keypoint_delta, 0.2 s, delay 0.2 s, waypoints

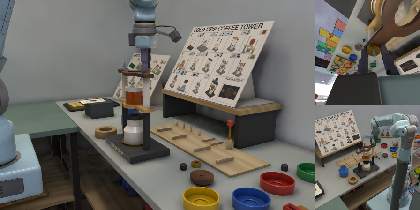R -36 66 809, 0 100 0, 19 0 98, 28. Camera 1146, 0 21 98, 100 0 0

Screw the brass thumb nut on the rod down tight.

R496502504488500514512500486
